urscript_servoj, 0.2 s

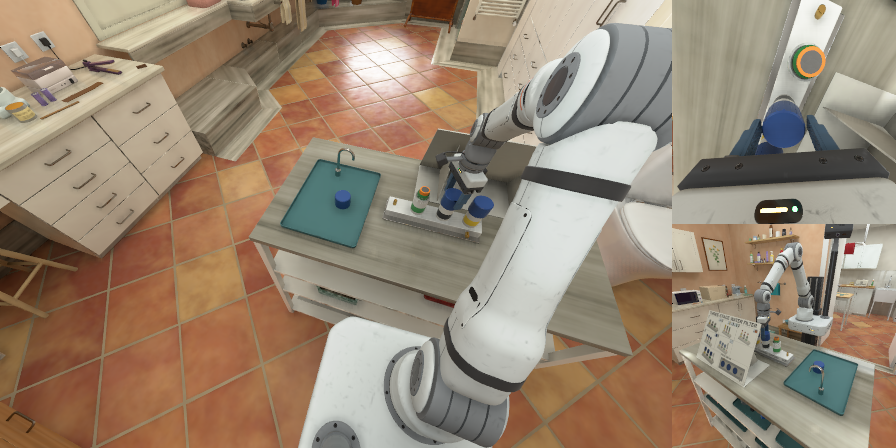R joints 5 29 105 0 47 64, 577 -41 985, -1 0 -100, 93 37 -1, 64. Torso joints 529. Camera -6 169 1551, 56 15 -81, 26 -96 0
servoj([0.0797, 0.4983, 1.8239, -0.0019, 0.8273, 1.1148])
rq_move(107)
set_torso([0.529])

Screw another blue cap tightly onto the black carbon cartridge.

servoj([0.0805, 0.4997, 1.8219, 0.0016, 0.8309, 0.5708])
